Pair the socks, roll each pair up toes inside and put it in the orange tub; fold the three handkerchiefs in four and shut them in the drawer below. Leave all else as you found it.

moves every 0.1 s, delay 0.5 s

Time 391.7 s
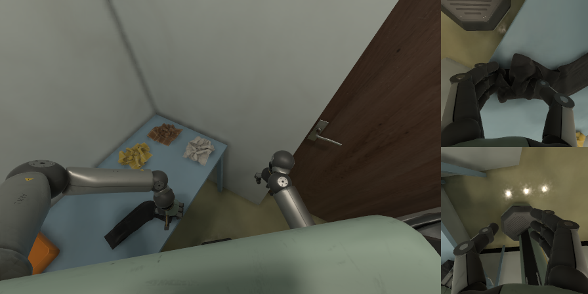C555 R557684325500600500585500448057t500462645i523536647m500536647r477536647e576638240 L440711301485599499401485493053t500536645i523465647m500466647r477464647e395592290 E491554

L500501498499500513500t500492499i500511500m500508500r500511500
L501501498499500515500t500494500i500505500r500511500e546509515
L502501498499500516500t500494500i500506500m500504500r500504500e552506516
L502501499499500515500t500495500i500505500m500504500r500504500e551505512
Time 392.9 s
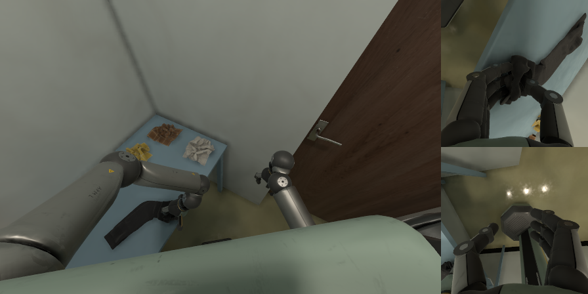C555 R557684325500600500585500448057t500462645i523536647m500536647r477536647e575638240 L439711301440580495420440495012t500517645i523487647m500486646r477488646e436600302 E491554

Lr500504499
hold
hold
Li500502499
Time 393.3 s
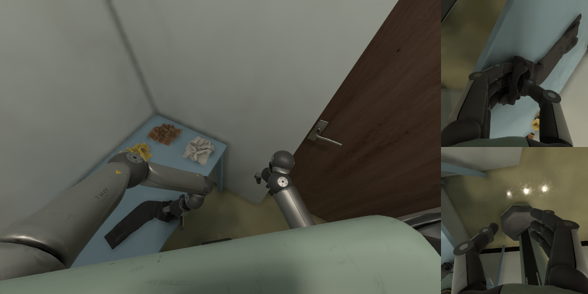C555 R557684325500600500585500448057t500462645i523536647m500536647r477536647e576638240 L440711301438578495422438494007t500512644i523492646m500487646r477490646e439600302 E491554

Lm500506498
L498500498
hold
hold
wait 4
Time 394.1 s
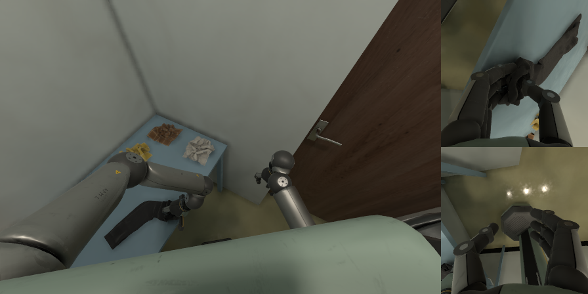C555 R557684325500600500585500448057t500462645i523536647m500536647r477536647e576638240 L439711301438578495422438494006t500511644i523494645m500487646r477493646e438600302 E491554

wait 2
L499498499500500497500
L498497499500500494500
L497495500501500490500
L497494499501500487500
L496493500501500485500
L496493499501500484500
L496493499501500484500
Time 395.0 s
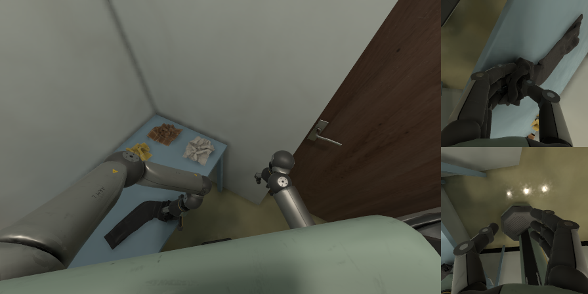C555 R557684325500600500585500448057t500462645i523536647m500536647r477536647e575638240 L439711301439579495421439494006t500511644i523494645m500487647r477493646e436600302 E491554

L495494499501500484500e450488482
L495494499501500484500e449490476
L495495499501500484500e454487476
L495495500502499484500e459485476
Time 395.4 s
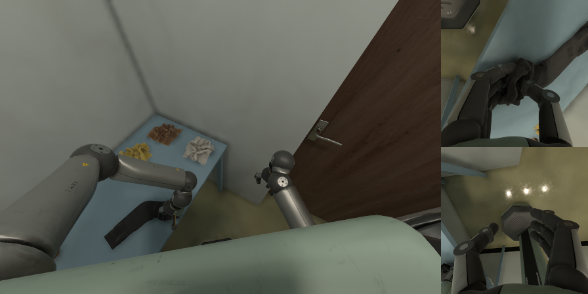C555 R557684325500600500585500448057t500462645i523536647m500536647r477536647e576638240 L438709301458590497410457494006t500510644i523494645m500486647r477493646e421593303 E491554

L494495499501499484500
L494496499501500483500
L495497499501500483500
L494497498501500484500e472496467
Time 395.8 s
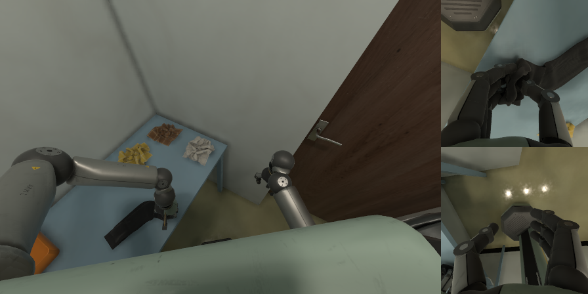C555 R557684325500600500585500448057t500462645i523536647m500536647r477536647e576638240 L437707301477597498403477494006t500510643i523494645m500486647r477493646e399587296 E491554

L494498499502500484500e475500465
L493499499502500484500e480500469
L493500499501500484500
L494500499501500483500
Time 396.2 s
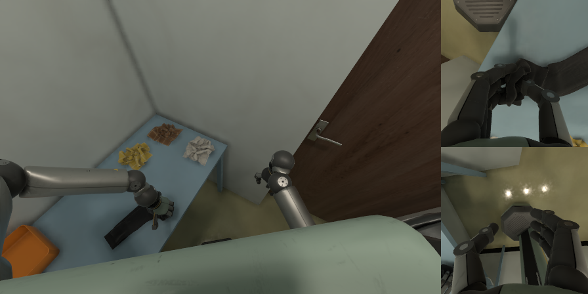C555 R557684325500600500585500448057t500462645i523536647m500536647r477536647e576638240 L435705301505600500400505493005t500509643i523494645m500486647r477493646e383581285 E491554

L493500499501500483500
L493500498501500484500
L493500498501499484500
L493500498501500486500
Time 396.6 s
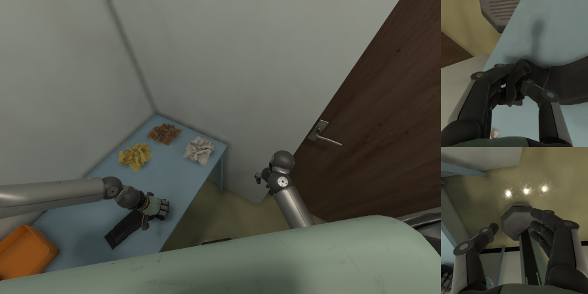C555 R557684325500600500585500448057t500462645i523536647m500536647r477536647e576638240 L433704301529596502404529493005t500509643i523494645m500486647r477493646e372580271 E491554

L494500499502500488500
L496500499501500491500
L498500499500500494500
L500499500500500497500
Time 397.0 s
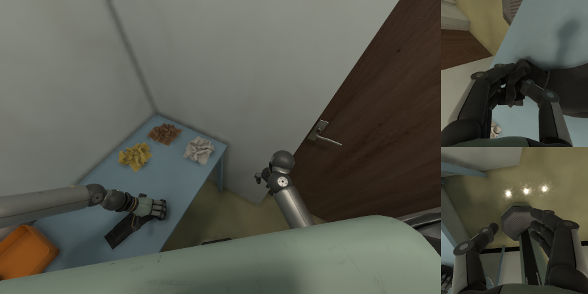C555 R557684325500600500585500448057t500462645i523536647m500536647r477536647e576638240 L431704301552586503415552494005t500509643i523494645m500486647r477493646e368580262 E491554

hold
hold
hold
hold
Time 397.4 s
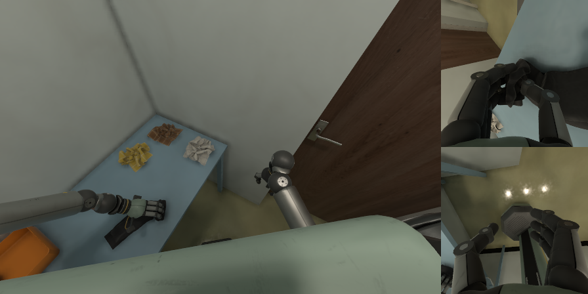C555 R557684325500600500585500448057t500462645i523536647m500536647r477536647e576638240 L428705300565576504424565495005t500508643i523494645m500486647r477493646e368583259 E491554

L502499499
hold
L502499499
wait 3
L498500499501499497500
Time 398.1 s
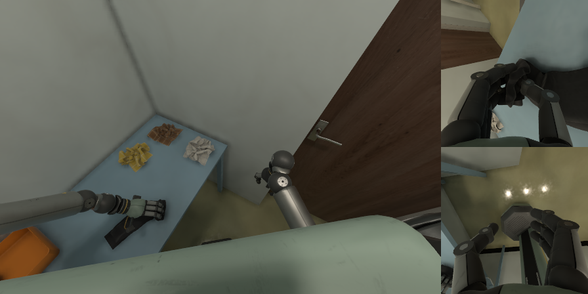C555 R557684325500600500585500448057t500462645i523536647m500536647r477536647e576638240 L428705301566575504425566495005t500508643i523494645m500486647r477493646e368583259 E491554

L495501499501498494500
L491503498501497491500
L488504498502496489500
L486505497502496491500
L487505497501496494500
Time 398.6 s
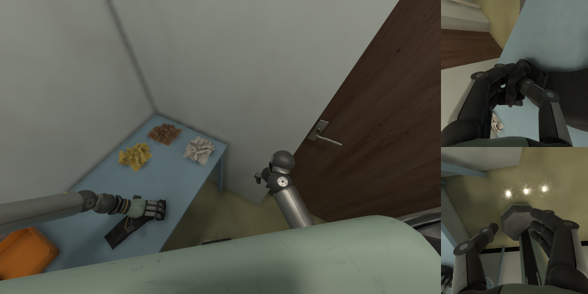C555 R557684325500600500585500448057t500462645i523536647m500536647r477536647e576638240 L428704300566575504425566495005t500508643i523494645m500486647r477493646e368583259 E491554

L489506497500496497500
L491506497500497499500
L493504498501498500500
L496503498500498501500
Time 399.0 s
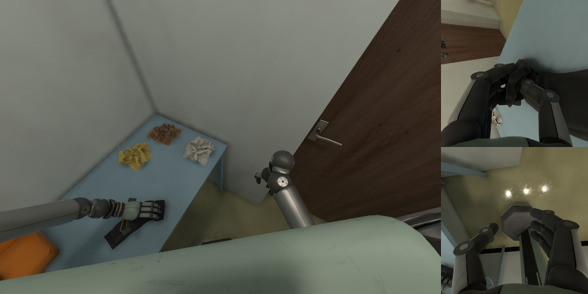C555 R557684325500600500585500448057t500462645i523536647m500536647r477536647e576638240 L424706300576564509436577493005t500508642i523494645m500486647r477493646e369587257 E491554

hold
L500500499
hold
hold
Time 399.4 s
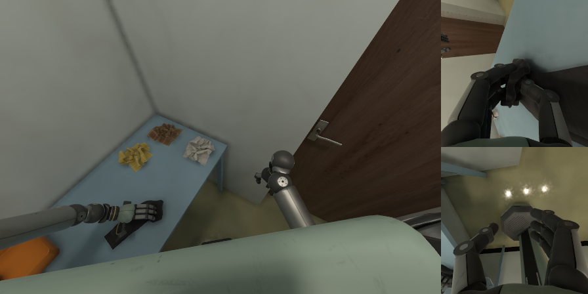C555 R557684325500600500585500448057t500462645i523536647m500536647r477536647e576638240 L419708299578561513440579490005t500508642i523494645m500486647r477493646e370591254 E491554

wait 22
L498498499500499500500
L496497499
L495497499500498500500
L494498499
L494499498500498500500
L495500499500497500500
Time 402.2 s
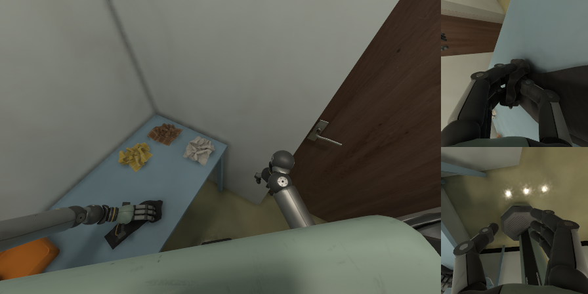C555 R557684325500600500585500448057t500462645i523536647m500536647r477536647e576638240 L418710299578562514439579489005t500508642i523494645m500486647r477493646e370591254 E491554

L495500499
L496500499500498501500
L498500499500498505500
L501499499498499509500
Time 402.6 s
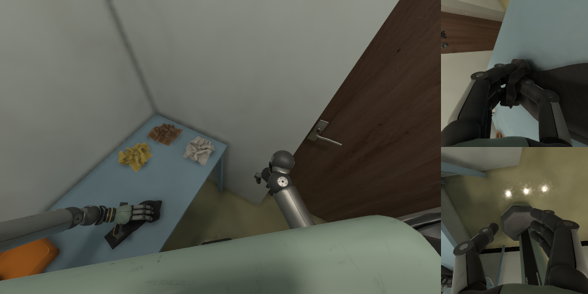C555 R557684325500600500585500448057t500462645i523536647m500536647r477536647e576638240 L416709299577562516440579488005t500508642i523494645m500486647r477493646e369591252 E491554

L502497500497500511500
L502497499497501511500t500495499i500501500e495485505
L501497500497500514500t500497499m500507498r500502499
L500498500496500517500t500497499i500500501m500506498r500501499
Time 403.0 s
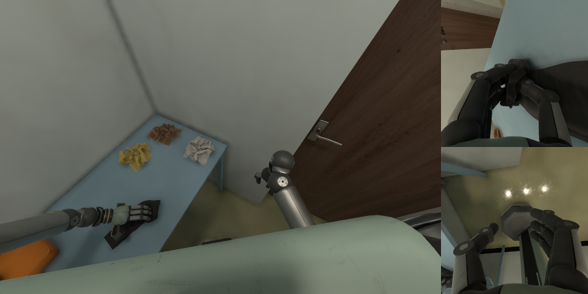C555 R557684325500600500585500448057t500462645i523536647m500536647r477536647e576638240 L413709299576562518440579485005t500508642i523494645m500486647r477493646e369591251 E491554

L500498499496500517500t500499500i500498501m500505499r500499500
L500498498496500516500t500502501i500496501m500503499r500497501
L499498498496500516500t500508502i500491501m500499499r500493501
L499498499496500516500t500504501i500495501m500503499r500496501
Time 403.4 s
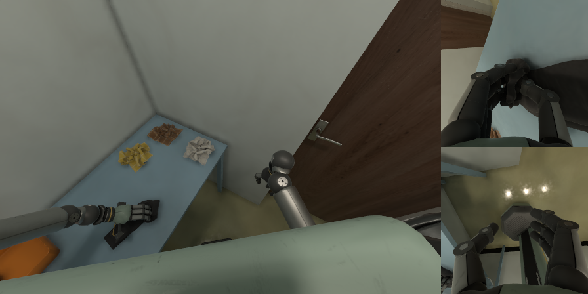C555 R557684325500600500585500448057t500462645i523536647m500536647r477536647e576638240 L413709299566573516429568483005t500508643i523494645m500486647r477493646e366585251 E491554

L499499499497500514500t500507501i500494500m500499499r500495500
L498499499497500512500t500503500i500498500m500501499r500499500e504497514
L497500498497500510500t500505500i500495500m500496499r500496500
L498499499498500509500t500501500i500498500m500499500r500498500
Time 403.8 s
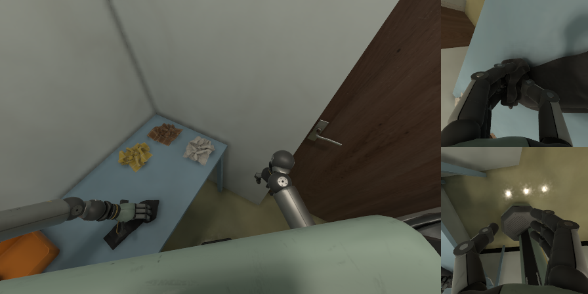C555 R557684325500600500585500448057t500462645i523536647m500536647r477536647e576638240 L412709298546588512415548479007t500510644i523493646m500485648r477491646e364580252 E491554

L499496498498500508500t500504500i500495500m500496500r500495500
L501491499498500508500t500506500i500493500m500494501r500493500
L505486500497500510500t500509500i500490500m500491500r500490500
L510482502497500512500t500501500i500499500m500499500r500499500
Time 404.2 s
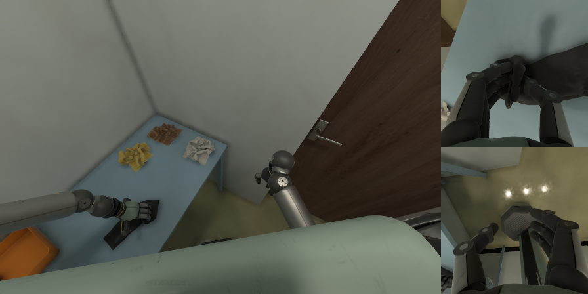C555 R557684325500600500585500448057t500462645i523536647m500536647r477536647e576638240 L410709298527596507407528477013t500516645i523486646m500485646r477486647e365578256 E491554

L515480503496500514500t500502500i500499500m500498500r500499500
L517482503496500514500t500504500i500497500m500497500r500497500
L512488503498500509500
hold
